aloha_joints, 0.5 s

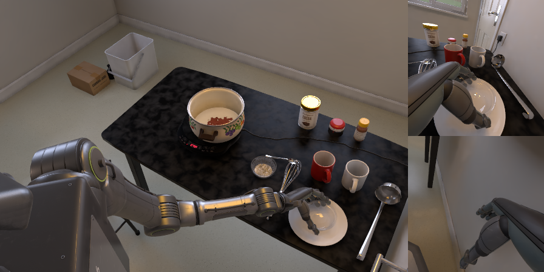R joints -9 -6 51 -25 -5 19, 346 -193 499, 0 0 -100, 100 0 0, 114, tips 18 -13 147, 25 124 148, 5 125 149, -15 125 145, -33 123 122. L joints 11 17 71 4 -27 74, 707 394 791, 56 -43 -71, -61 -79 0, 104, tips 18 5 148, 26 -118 149, 5 -115 149, -15 -110 145, -33 -111 128. Torso joints 887. Camera 293 -176 1911, 6 68 -73, 98 -17 -8
[0.187, 0.288, 1.243, 0.073, -0.474, 1.290, 0.91, 0.018, 0.005, 0.148, 0.026, -0.118, 0.149, 0.005, -0.115, 0.149, -0.015, -0.110, 0.145, -0.033, -0.111, 0.128, -0.159, -0.101, 0.883, -0.441, -0.094, 0.331, 1.00, 0.018, -0.013, 0.147, 0.025, 0.124, 0.148, 0.005, 0.125, 0.149, -0.015, 0.125, 0.145, -0.033, 0.123, 0.122, 0.887]

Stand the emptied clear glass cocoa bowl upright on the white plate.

[0.187, 0.288, 1.243, 0.071, -0.474, 1.291, 0.98, 0.018, 0.010, 0.148, 0.025, -0.123, 0.148, 0.005, -0.121, 0.149, -0.015, -0.117, 0.145, -0.033, -0.116, 0.126, -0.159, -0.101, 0.883, -0.441, -0.093, 0.331, 1.00, 0.018, -0.013, 0.147, 0.025, 0.124, 0.148, 0.005, 0.125, 0.149, -0.015, 0.125, 0.145, -0.033, 0.123, 0.122, 0.887]
